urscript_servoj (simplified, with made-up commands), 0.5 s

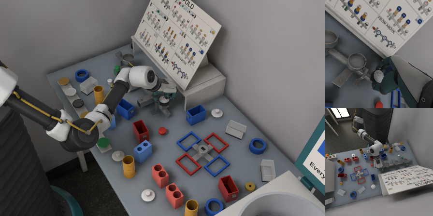R joints 6 42 86 22 -62 36, 459 -545 92, 0 1 -100, 83 -56 -1, 37, tips 16 22 124, 24 72 125, 6 75 125, -10 40 61, -21 40 55. Torso joints 424. Base. Camera -515 -887 1186, 63 23 -74, 34 -94 0
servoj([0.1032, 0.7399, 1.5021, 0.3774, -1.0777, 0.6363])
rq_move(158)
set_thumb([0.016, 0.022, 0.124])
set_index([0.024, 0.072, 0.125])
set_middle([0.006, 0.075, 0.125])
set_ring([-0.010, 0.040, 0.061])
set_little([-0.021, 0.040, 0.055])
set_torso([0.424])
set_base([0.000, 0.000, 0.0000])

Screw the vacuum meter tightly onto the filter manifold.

servoj([0.4510, 0.4483, 1.1534, -0.2428, -1.5865, 1.4886])
rq_move(197)
set_thumb([0.015, 0.037, 0.120])
set_index([0.023, 0.063, 0.123])
set_middle([0.006, 0.064, 0.122])
set_ring([-0.010, 0.041, 0.057])
set_little([-0.021, 0.041, 0.052])
set_base([0.000, 0.000, -0.0003])
